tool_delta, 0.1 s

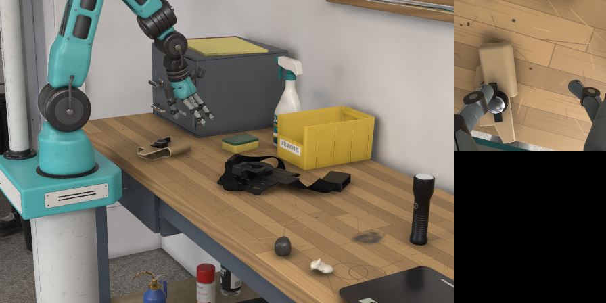R -108 549 2061, 18 96 20, 74 0 -67, 74, tips 0 -44 122, 19 81 113, 0 44 123, -19 86 109. Camera 667, 0 30 95, 100 -1 0

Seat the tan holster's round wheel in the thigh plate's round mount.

R497459510501498499501t500499500i500504496m500500500r500500500
